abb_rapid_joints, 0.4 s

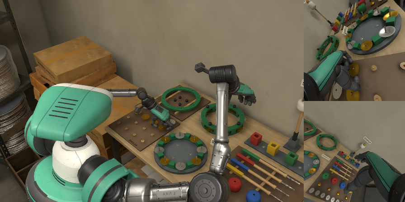R joints 132 59 -75 89 -94 98 -150, 536 -307 417, 0 0 -100, 100 0 0, 96, tips 15 -12 123, 21 106 124, 4 106 125, -13 107 122, -28 104 102. L joints 88 46 -85 84 101 -51 -36, 593 130 11, 0 0 -100, -41 91 0, 32, tips 16 -15 108, 16 -79 109, 6 -43 74, -10 -40 66, -22 -39 60. Torso joints 173. Base. Camera -223 -769 1107, 52 61 -60, 73 -68 -6
T_ROB_R: MoveAbsJ [131.7,58.8,-74.8,89.1,-94.1,98.4,-150.5], vmax, fine, tool0;
T_ROB_R: g_MoveTo 96.0;
T_ROB_R: Set_thumb [15.0,-12.0,123.1];
T_ROB_R: Set_index [21.1,105.6,124.2];
T_ROB_R: Set_middle [4.0,106.3,125.3];
T_ROB_R: Set_ring [-12.5,106.7,121.6];
T_ROB_R: Set_little [-28.1,104.4,102.2];
T_ROB_L: MoveAbsJ [88.1,45.8,-85.5,84.0,101.1,-51.2,-35.6], vmax, fine, tool0;
T_ROB_L: g_MoveTo 31.6;
T_ROB_L: Set_thumb [15.5,-14.7,108.5];
T_ROB_L: Set_index [15.5,-79.3,109.1];
T_ROB_L: Set_middle [6.3,-43.2,73.8];
T_ROB_L: Set_ring [-10.0,-40.5,66.1];
T_ROB_L: Set_little [-21.5,-38.8,59.6];
Set_torso [173.1];
Set_base [0.0,0.0,0.0];

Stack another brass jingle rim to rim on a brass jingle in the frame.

T_ROB_L: MoveAbsJ [88.1,45.8,-85.4,83.7,101.2,-51.4,-35.8], vmax, fine, tool0;
T_ROB_L: g_MoveTo 24.6;
T_ROB_L: Set_thumb [15.8,-17.5,108.1];
T_ROB_L: Set_index [15.7,-76.3,108.9];
T_ROB_L: Set_middle [6.3,-43.2,72.8];
T_ROB_L: Set_ring [-10.0,-40.5,65.9];
T_ROB_L: Set_little [-20.5,-38.8,58.6];
